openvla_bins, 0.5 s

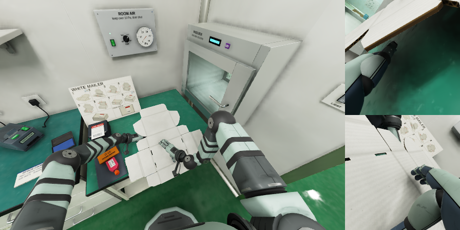R -37 234 727, -31 39 87, -63 -77 13, 81, tips 14 -32 88, 18 110 89, 3 111 90, -11 111 88. L -207 192 821, 20 57 79, -79 58 -22, 24, tips 46 -87 62, 22 -119 83, 3 -129 86, -14 -121 82. Base. Camera 1489, 0 -70 -72

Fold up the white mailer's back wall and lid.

133 133 108 100 147 109 255 128 128 128 128 128 128 128 128 128 128 128 128 141 123 134 129 134 131 78 128 128 128 128 128 128 128 128 128 128 128 128 128 128 128
